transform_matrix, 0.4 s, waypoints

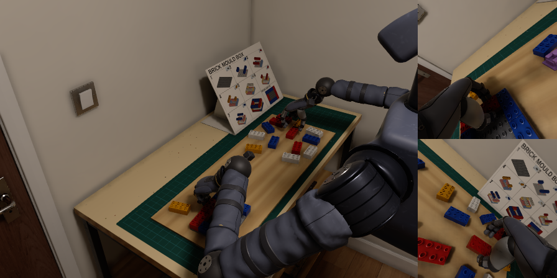R 573 -438 52, 0 0 -100, 98 18 0, 47, tips 15 16 124, 24 78 125, 6 78 125, -10 40 66, -22 39 60. L 531 109 38, 1 0 -100, -99 -16 -1, 25, tips 14 -25 124, 23 -66 125, 5 -65 125, -10 -43 56, -22 -42 51. Camera -77 727 852, 58 -60 -55, -73 -68 -4
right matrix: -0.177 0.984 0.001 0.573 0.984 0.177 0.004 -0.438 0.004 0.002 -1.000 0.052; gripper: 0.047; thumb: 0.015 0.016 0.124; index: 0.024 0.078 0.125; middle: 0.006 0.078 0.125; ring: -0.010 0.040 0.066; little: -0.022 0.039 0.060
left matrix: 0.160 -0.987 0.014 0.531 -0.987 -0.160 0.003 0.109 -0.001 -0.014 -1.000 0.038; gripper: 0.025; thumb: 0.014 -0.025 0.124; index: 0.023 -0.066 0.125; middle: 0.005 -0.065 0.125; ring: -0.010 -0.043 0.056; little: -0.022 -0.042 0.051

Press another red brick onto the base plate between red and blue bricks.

right matrix: -0.177 0.984 0.000 0.573 0.984 0.177 0.004 -0.438 0.004 0.001 -1.000 0.051; gripper: 0.048; thumb: 0.015 0.015 0.124; ring: -0.010 0.041 0.065; little: -0.021 0.039 0.059
left matrix: 0.158 -0.988 0.004 0.530 -0.988 -0.158 0.005 0.110 -0.004 -0.005 -1.000 0.014; gripper: 0.011; thumb: 0.018 -0.056 0.113; index: 0.021 -0.052 0.120; middle: 0.005 -0.051 0.119; ring: -0.010 -0.042 0.056; little: -0.021 -0.040 0.052
